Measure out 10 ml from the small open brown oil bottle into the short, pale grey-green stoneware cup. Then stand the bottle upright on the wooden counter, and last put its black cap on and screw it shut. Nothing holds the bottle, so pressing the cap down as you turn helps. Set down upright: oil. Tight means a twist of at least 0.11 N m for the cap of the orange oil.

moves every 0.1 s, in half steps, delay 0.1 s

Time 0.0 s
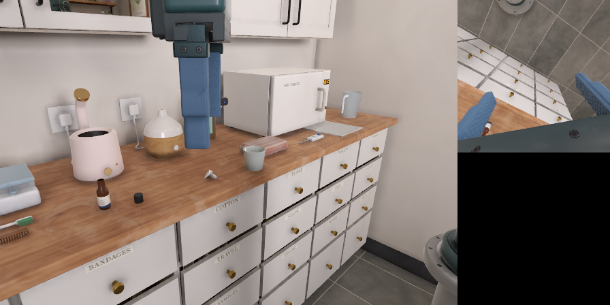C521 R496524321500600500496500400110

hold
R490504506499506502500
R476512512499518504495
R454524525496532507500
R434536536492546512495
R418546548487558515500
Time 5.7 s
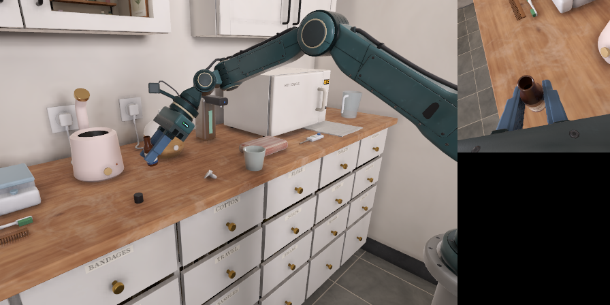C521 R457565408447576462442500582025

R612504575525466470500
R607508577529468471500
R601510576530470473500
R587508568527474476500
R573506560524478480500
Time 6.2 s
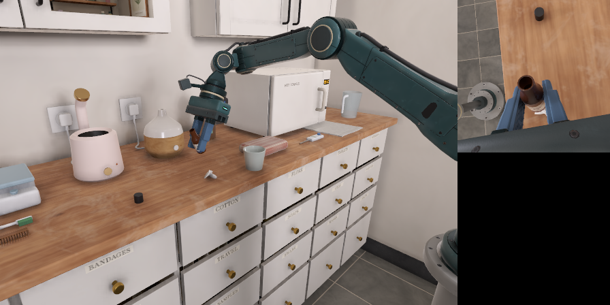C521 R484566426476593471422499563025

R558508551523480484500
R552506545521482485500
R550506545520484487500
R547506546522484487500
R549506549525484486500
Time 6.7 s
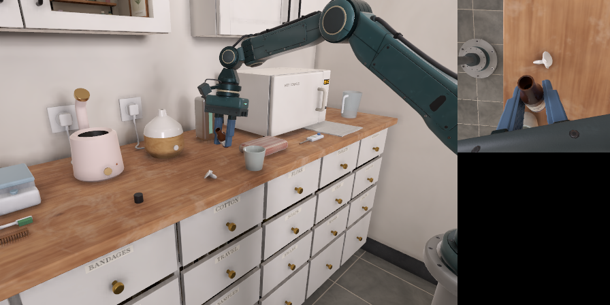C521 R499568439492599486413500550024

R550506551527484487500
R557508557531482486500
R562510567537480485500
R569514575542482483500
R568516577547484480500
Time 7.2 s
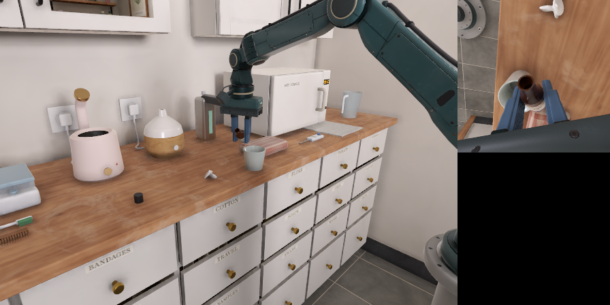C521 R513570453503599511407499536024

R555518563547490482500
R539518546539494486500
R522516527530498490500
R509512511521500493500
R501508502
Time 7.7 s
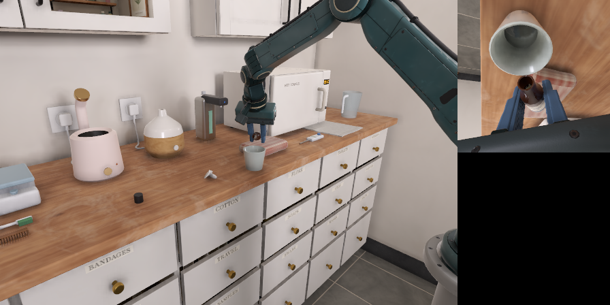C521 R523574465513590543405500530024

R500502500
hold
hold
R499500502507500498500
R501498502514500495500
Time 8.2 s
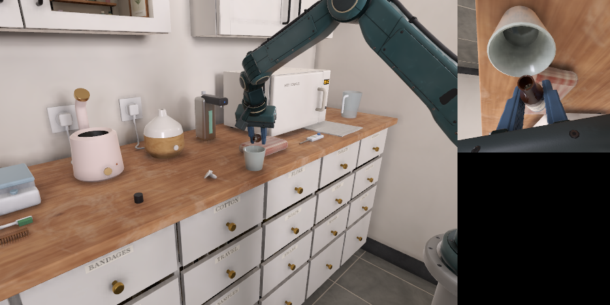C521 R524574465514588545405500530024

R501496502521500493500
R501494502522500494500
R499494502522500494500
R499494502521500493500
R499494502521500493500
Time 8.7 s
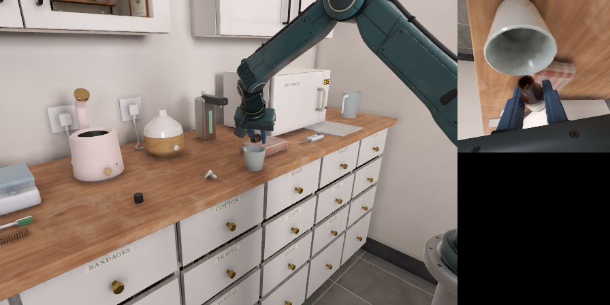C521 R524573466518579558405500530024

R499494502521500493500
R500494500523500492500
R501492498525500492500
R499490498527500493500
R498488499527500491500
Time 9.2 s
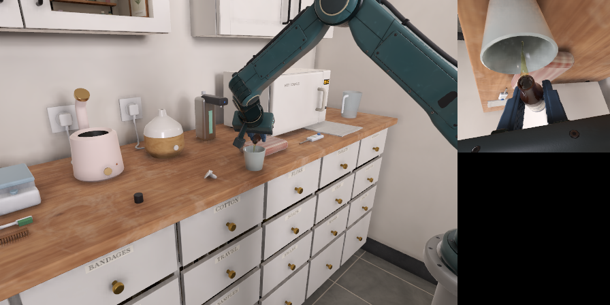C521 R524572466523563574405500530024

R499488498530500490500
R501486496532500490500
R499484496532500490500
R499486496527500491500
R497490497522500494500
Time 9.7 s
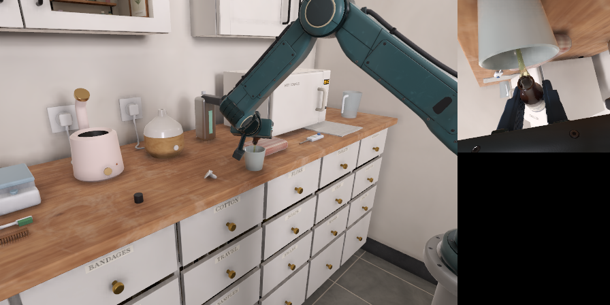C521 R524568466527543586405500530024

R499492498516500496500
hold
R500498500502500499500
hold
hold
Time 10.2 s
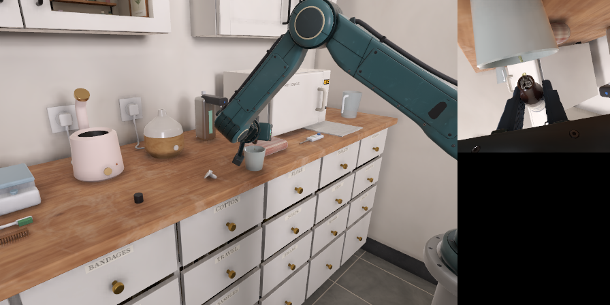C521 R523567465528531591404500530024

hold
hold
hold
hold
hold
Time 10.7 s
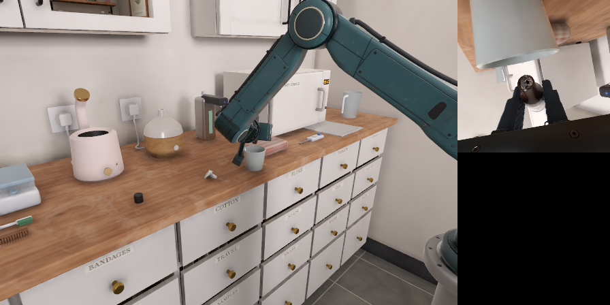C521 R523567465528531591404500530024

R500502500
R502506501491500502500
R501510502482500505500
R503512505473500509500
R501516504466500511500
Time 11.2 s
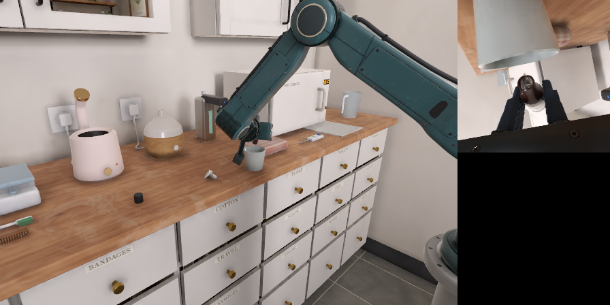C521 R523568465527539588405500530024

R501516504461500512500
R499516502461500512500
R501516502461500512500
R500514500461500512500
R500512500461500512500
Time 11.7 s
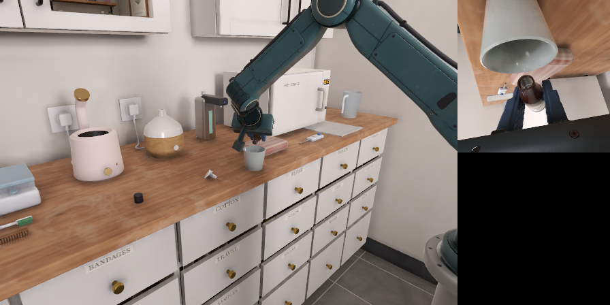C521 R524572466522568570405500530024

R499510498461500512500
R501510498461500512500
R499508498464500511500
R499504498473500509500
R499502498479498507500
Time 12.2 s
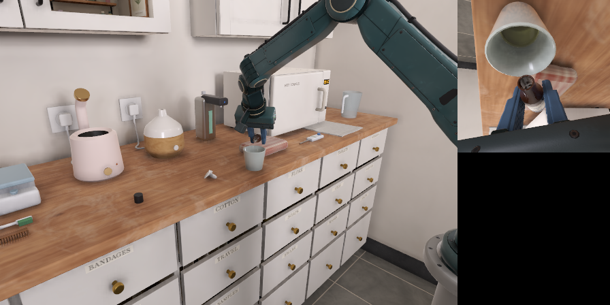C521 R523575466514588545405500530024

hold
R500500500496500501500
hold
hold
hold
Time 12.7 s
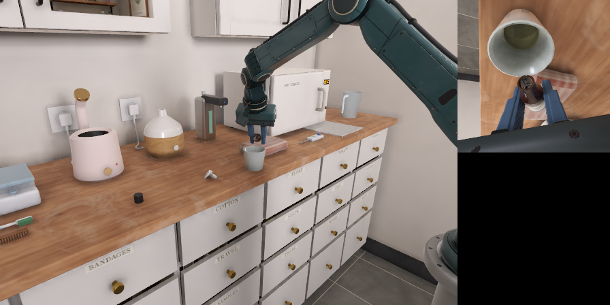C521 R523575465512592538404500530024

hold
hold
hold
hold
hold
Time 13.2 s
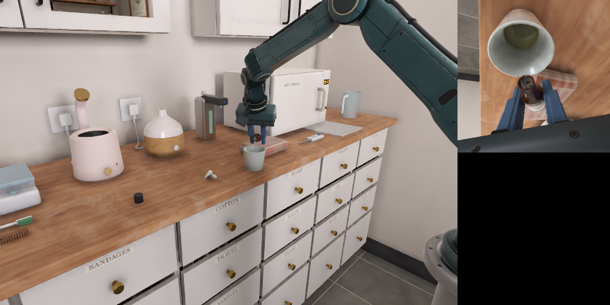C521 R523575465512591539405500530024

R482488503500502508500
R458476503499504520500
R423480493492508535500
R396492479487510546500
R383502459479512552500
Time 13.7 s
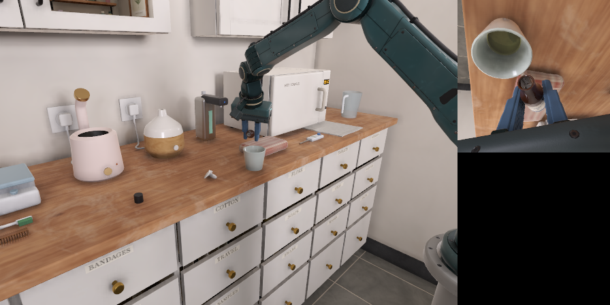C521 R515571465501593537406489533024

R379504442472512555500
R386506425463512550500
R393506412458512547500
R409504402453512541500
R419504395448512538500
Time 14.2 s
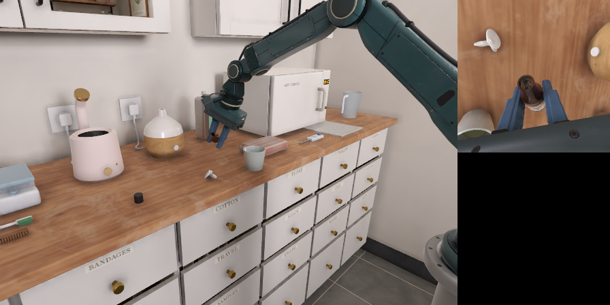C521 R487572451465592516422462549024

R435502391444510530500
R446502388441508525500
R459502387440508521500
R469508388437506516500
R481522395439504510500
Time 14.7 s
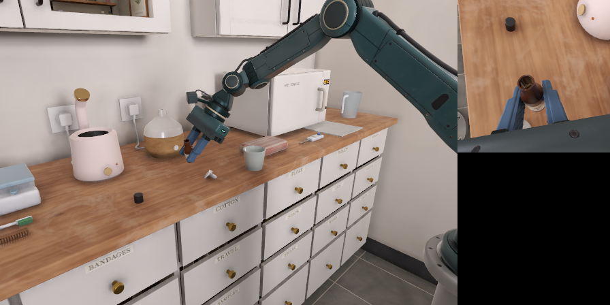C521 R471573424442579479437473573024

R491538406444504507500
R495550434462502504500
R500556463479502502500
R502546486
R502532494498500501500
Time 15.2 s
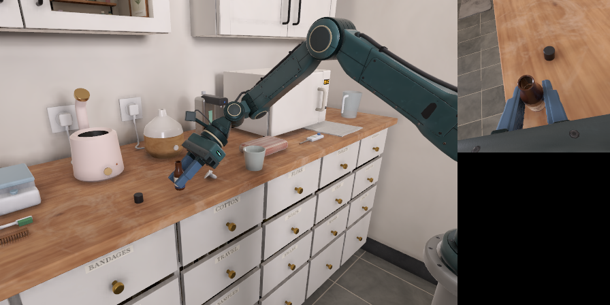C521 R468584404437562453440500580024

R501516498
R500506500500500500525
hold
hold
hold
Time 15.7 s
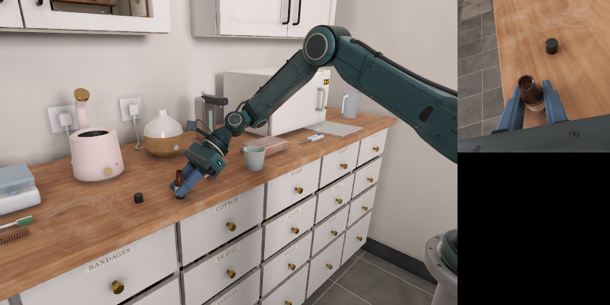C521 R468586403437561453440500580024

hold
hold
hold
hold
R505476504501500496500
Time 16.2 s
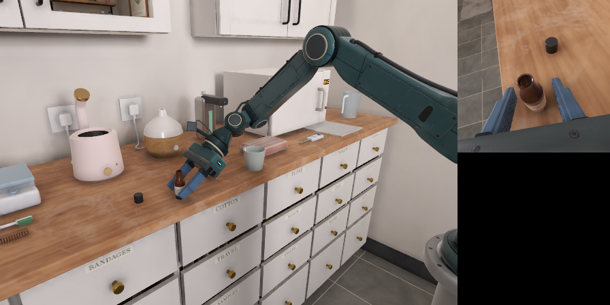C521 R468587403437561453440500580049

R509454507507500489500
R511444511526500468500
R513450514543498443500
R511456513554490434500
R509466513555482436500
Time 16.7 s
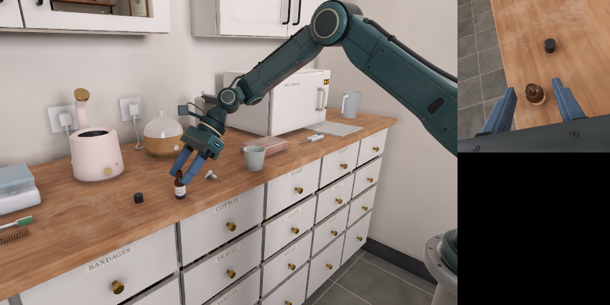C521 R470576406457584467439500579049

R505474505547466451500
R499480502537454463500
R495488503530444475500
R494492500523440484500
R492494500517436492500
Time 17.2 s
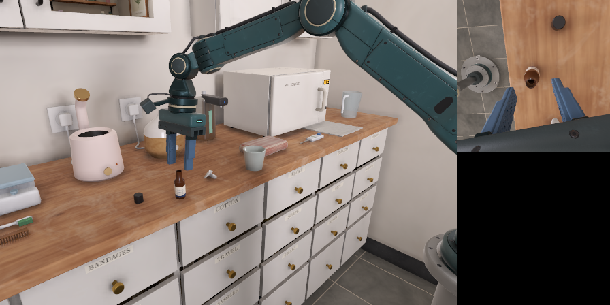C521 R471571407495600493415500552049

R490494499512430495500
R486494498509422498500
R485496496504414499500
R485498496502410501500
R485500496500406500500
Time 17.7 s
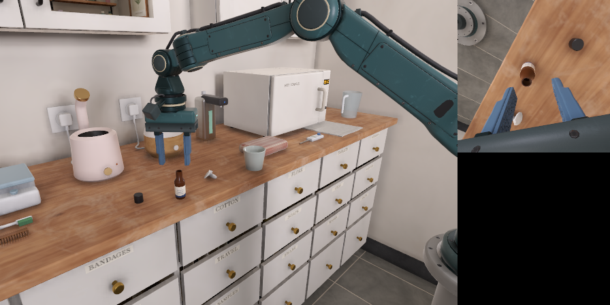C521 R468569407500600500401500489049

R483498495500406500500
R483500495500406500500
R483502495500406500500
R483502495500408500500
R483504493500408500500
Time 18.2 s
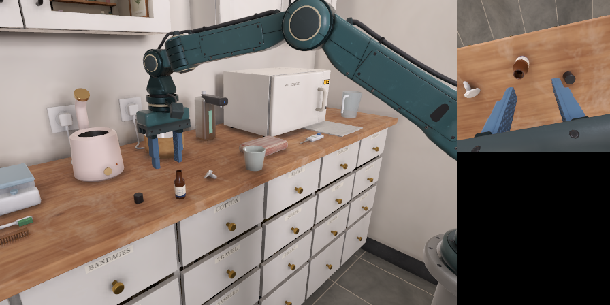C521 R463569406500600500441500419049

R483504495500406500500
R483504495500406500500
R483506495500406500500
R483508493500408500500
R481506493502408501500
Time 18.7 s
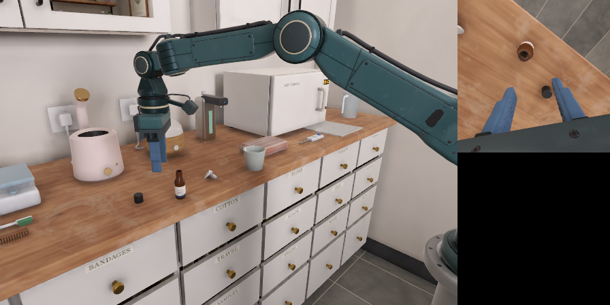C521 R459570404500600500519500402049

R481508493500406500500
R481508495500406500500
R480512497500406500500
R479512494500406500500
R477514492500406500500
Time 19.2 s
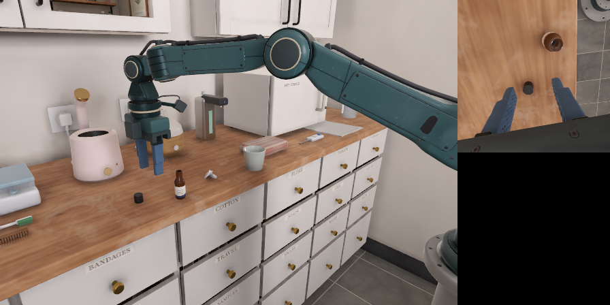C521 R454573403500600500584500446049

R477512492499406502500
R477516492500408500500
R477518494500414500500
R479520492500432500500
R485520496500452500500
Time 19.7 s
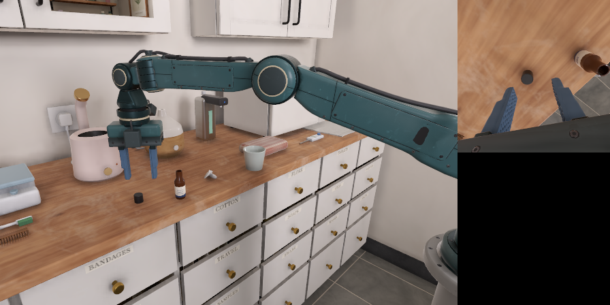C521 R448577401500600500597500523049

R488516497500474500500
R494510498
hold
hold
R500518500
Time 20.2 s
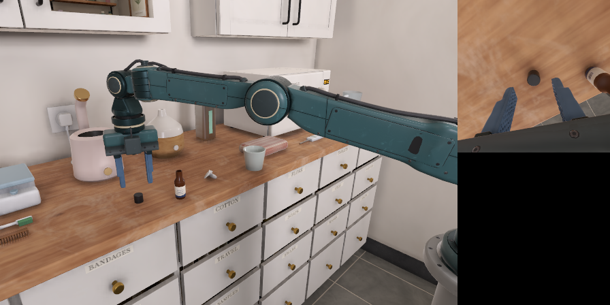C521 R447579400501600500592500538049

R500538500
R500546500
R500540500
R500530500
R500520500500500500460
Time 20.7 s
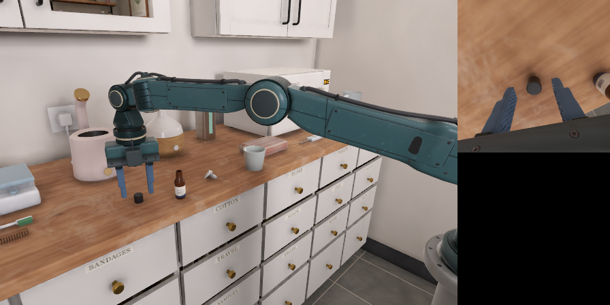C521 R447588400501600500593500538049

R500510500500500500460
R500504500500500500460
R500500500500500500460
hold
hold
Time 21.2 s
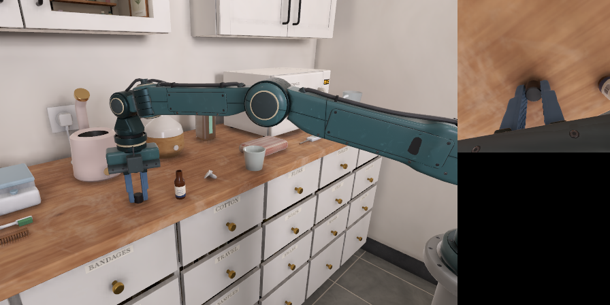C521 R447590400500600500593500538019

hold
hold
R500482500
R504462501
R512438503499496502500
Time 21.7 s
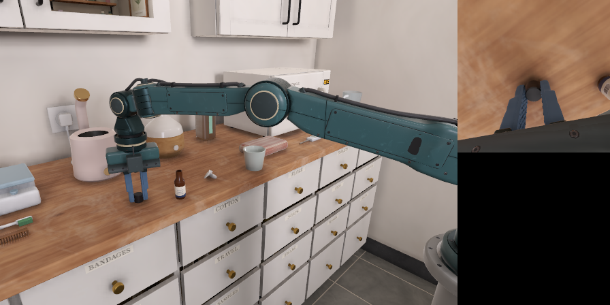C521 R447589400501600500593500538019

R521426506500492500500
R537424510500482500500
R553432512500470500500
R566446516500460500500
R571464513500454500500
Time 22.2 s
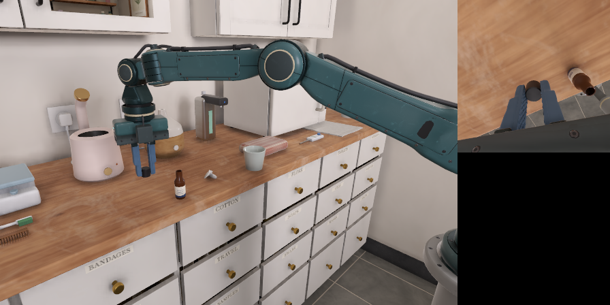C521 R455570402500600500585500552019

R569486515500456500500
R561500513500464500500
R545514510501478498500
R525518507501490498500
R512514503
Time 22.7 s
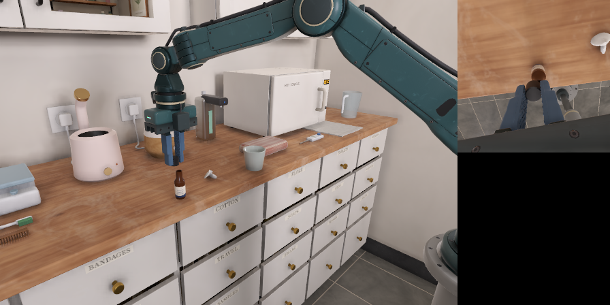C521 R470569405500600500566500575019

R504506501
hold
hold
hold
R500504500
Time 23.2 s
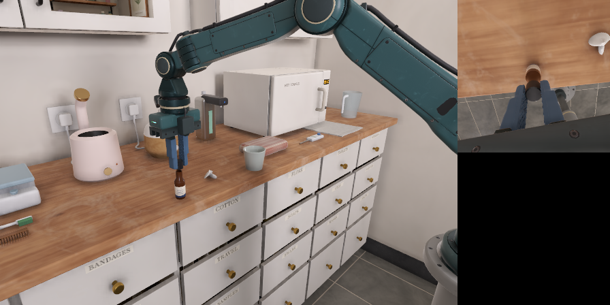C521 R471570406500600500566500575019

R500508500
R500510500
R500510500
R500512500
R500512500
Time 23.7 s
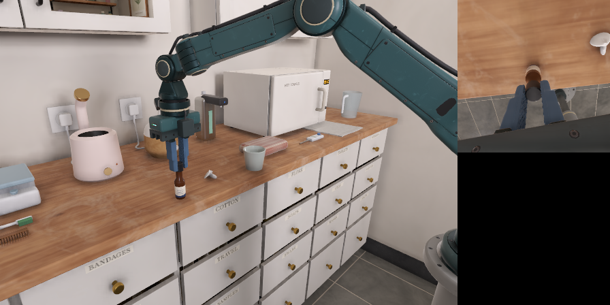C521 R471572406500600500566500575019

R500512500
R500512500
R500514500
R500512500
R500508500
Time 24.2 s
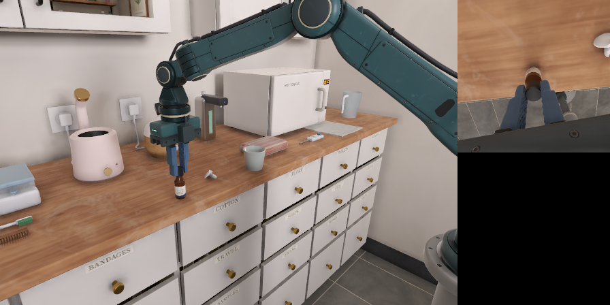C521 R471575406500600500566500575019

R500500500
hold
hold
hold
hold
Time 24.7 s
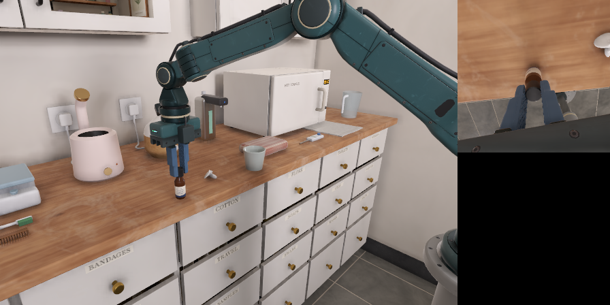C521 R471575406500600500566500575019

hold
R500504500500508500500
R500508500500520500500
R501512498500542500500
R502516499500566500500
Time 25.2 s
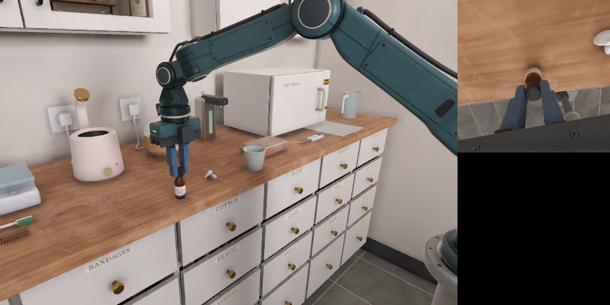C521 R471575406500600500572500569019

R502518499500586500500
R502520499500600500500
R502520499500604500500
R502522499498604499500
R502524499498604499500
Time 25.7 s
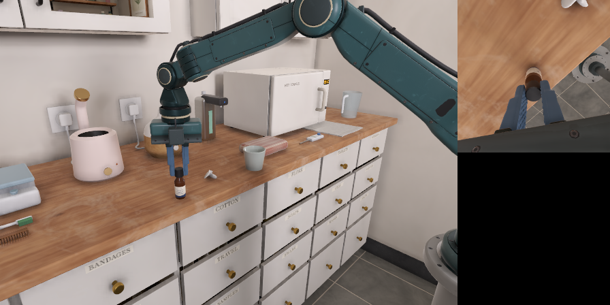C521 R471575406499600501600501498019

R504526499499606498500
R504528499499606498500
R504530499499606498500
R505530497499606498500
R505532497499606498500
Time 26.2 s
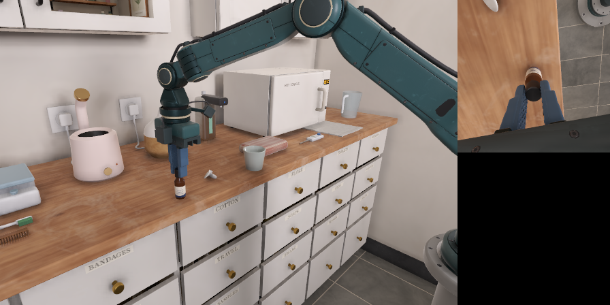C521 R471576406499600500559501419019

R505534497499604498500
R505536497499604498500
R505538497499606498500
R507538498499606498500
R507540496497606497500
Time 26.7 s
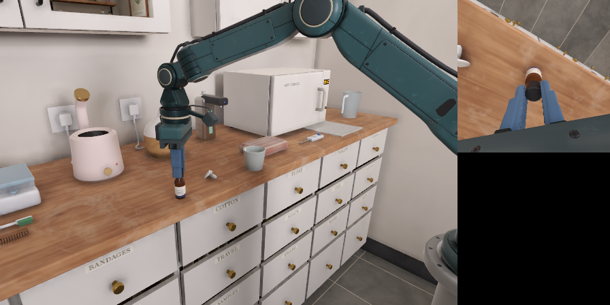C521 R471576406499600501473501404019

R507540496497604497500
R505540495497606497500
R505540495497606497500
R505540495497606497500
R505540495497598497500
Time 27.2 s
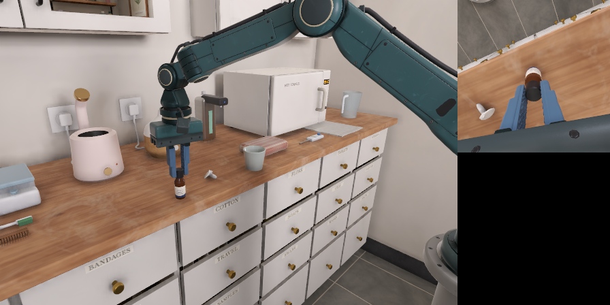C521 R471576406499600501411499454019

R505540495497592497500
R505540495497586497500
R505540495497586497500
R505540495497586497500
R505538495497586497500
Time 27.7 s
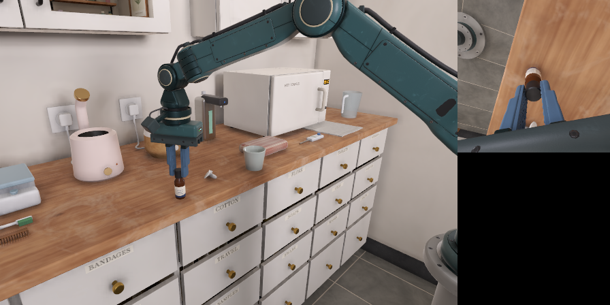C521 R471576406499600501408498538019

R505538495497586497500
R505538495497586497500
R505538497499568498500
R507538498499548498500
R507538498497534497500
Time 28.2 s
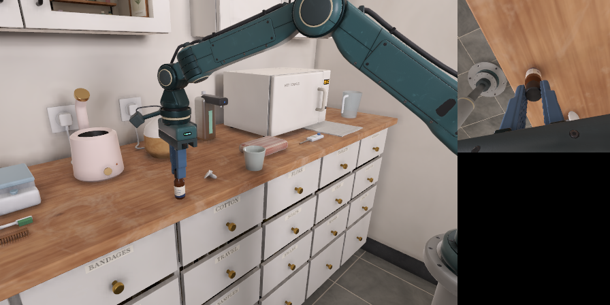C521 R471576406498600501450498587019

R500500500500498500500
hold
hold
R500504500
hold
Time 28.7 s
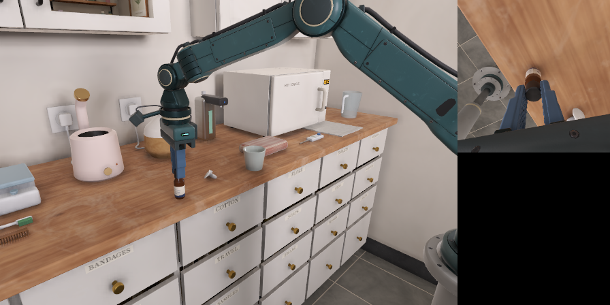C521 R470576406498600501452498588019

R500502500500500500530
hold
R500500500
hold
hold
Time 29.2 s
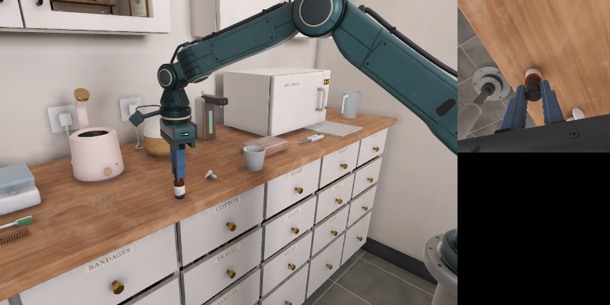C521 R470576406498600501452498588023

hold
hold
R500486500
R500466500
R505440497
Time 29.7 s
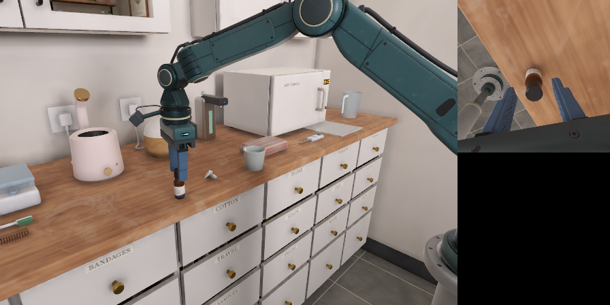C521 R471575406498600501452498588049

R510420494
R515414492
R520420489
R522438489
R519458491
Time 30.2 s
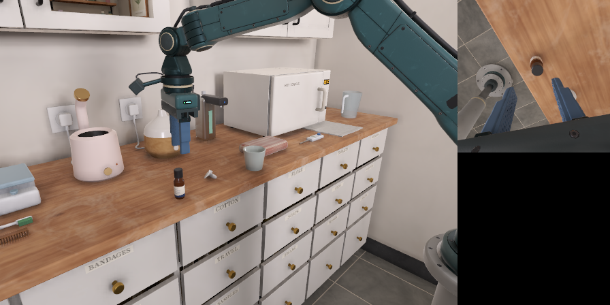C521 R474555404498600501452498588049

R512476495
R505490497
hold
hold
hold
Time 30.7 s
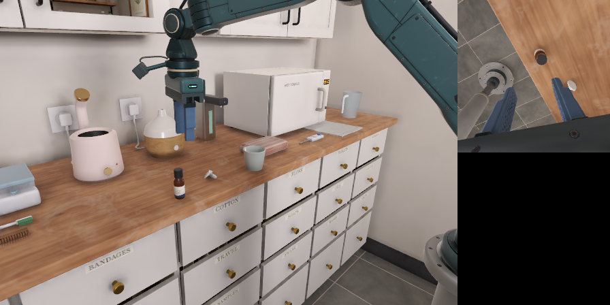C521 R476551403498600501452498588049

hold
hold
hold
hold
hold
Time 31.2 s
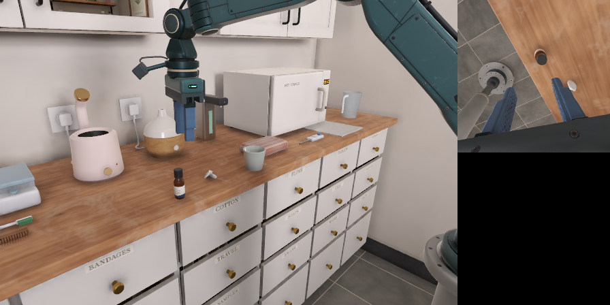C521 R476551403498600501452498588049

hold
hold
hold
hold
hold
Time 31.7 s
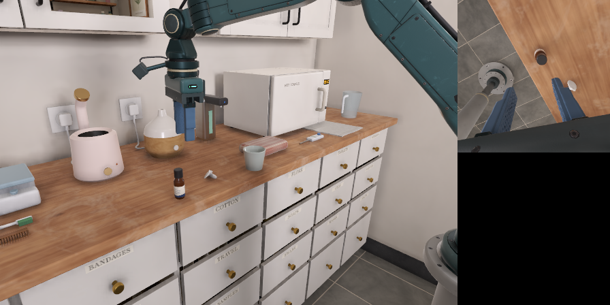C521 R476551403498600501452498588049

hold
hold
